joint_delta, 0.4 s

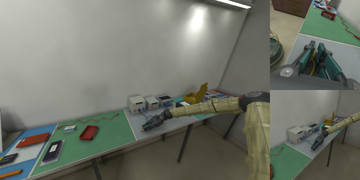R joints 117 54 33 103 5 -47 64, 690 -221 30, -4 89 -45, 100 4 0, 11. Torso joints 556. Camera 140 -19 637, 90 -18 -40, -20 -98 0

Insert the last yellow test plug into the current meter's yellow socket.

R538507483512500514528489
